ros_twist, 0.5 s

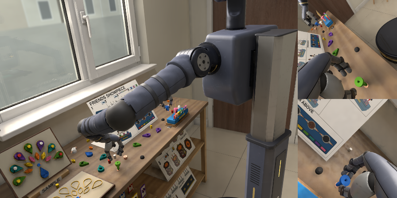R 596 -72 815, -4 -2 -100, 88 47 -4, 19, tips 16 26 124, 24 60 125, 6 61 124, -10 42 58, -22 40 53. L 357 459 813, 0 0 -100, -21 98 0, 36, tips 14 -22 124, 24 -72 125, 6 -72 125, -10 -40 66, -21 -39 60. Base. Camera -518 847 1443, 76 -54 -36, -60 -79 -10

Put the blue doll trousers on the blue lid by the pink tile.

right_twist: {linear: {x: -0.010, y: -0.064, z: 0.169}, angular: {x: -0.04, y: 0.31, z: -1.18}}
right_gripper: {position: 0.003}
right_thumb: {thumb_x: 0.001, thumb_y: 0.019, thumb_z: -0.005}
right_index: {index_x: -0.001, index_y: -0.008, index_z: -0.003}
right_middle: {middle_x: 0.000, middle_y: -0.008, middle_z: -0.003}
right_ring: {ring_x: 0.002, ring_y: 0.001, ring_z: -0.003}
right_little: {little_x: -0.001, little_y: 0.002, little_z: -0.002}
left_twist: {linear: {x: 0.000, y: 0.000, z: 0.000}, angular: {x: 0.00, y: 0.00, z: 0.00}}
left_gripper: {position: 0.035}
left_thumb: {thumb_x: 0.000, thumb_y: 0.000, thumb_z: 0.000}
left_index: {index_x: 0.000, index_y: 0.000, index_z: 0.000}
left_middle: {middle_x: 0.000, middle_y: 0.000, middle_z: 0.000}
left_ring: {ring_x: 0.000, ring_y: 0.000, ring_z: 0.000}
left_little: {little_x: 0.000, little_y: 0.000, little_z: 0.000}
cmd_vel: {linear: {x: 0.000, y: 0.000}, angular: {z: 0.000}}
